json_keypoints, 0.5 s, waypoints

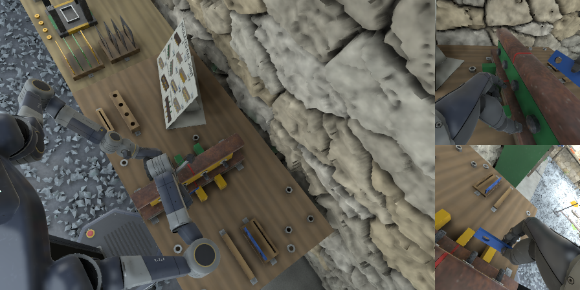R 416 -93 172, 1 16 -99, 7 -98 -16, 0, tips 15 39 124, 23 55 126, 6 55 125, -11 42 55, -22 42 50. L 408 73 90, 0 -71 -71, -100 0 0, 58, tips 15 3 124, 15 -97 125, 6 -43 74, -10 -40 66, -21 -39 59. Base. Camera 321 -341 1286, 27 30 -91, 83 -55 7
{"right": {"points": [415.2, -112.1, 290.1, 415.4, -82.6, 173.3, 416.8, -102.6, 170.0], "thumb": [14.6, 39.4, 123.9], "index": [22.7, 54.6, 125.9], "middle": [6.1, 54.7, 125.3], "ring": [-10.5, 42.5, 55.5], "little": [-22.0, 41.9, 50.5]}, "left": {"points": [408.1, 157.7, 174.6, 368.9, 72.7, 90.0, 446.8, 72.7, 89.8], "thumb": [14.9, 3.0, 124.4], "index": [14.9, -96.7, 125.4], "middle": [6.2, -43.2, 73.9], "ring": [-9.8, -40.3, 65.9], "little": [-20.9, -39.4, 59.4]}, "base": [0.0, 0.0, 0.000]}

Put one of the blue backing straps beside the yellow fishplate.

{"right": {"points": [406.0, -100.1, 293.6, 405.9, -70.4, 176.9, 405.9, -90.2, 173.5], "thumb": [17.8, 62.4, 113.9], "index": [20.4, 40.5, 119.7], "middle": [5.3, 43.0, 118.9], "ring": [-9.9, 42.1, 55.9], "little": [-21.5, 41.9, 50.5]}, "left": {"points": [407.7, 156.5, 175.9, 368.8, 72.5, 90.2, 446.7, 72.5, 90.2], "thumb": [15.0, 2.9, 124.5], "index": [14.9, -96.4, 125.3], "middle": [6.2, -43.1, 74.2], "ring": [-9.7, -40.2, 65.3], "little": [-21.4, -39.5, 58.9]}, "base": [0.5, 0.6, 0.000]}
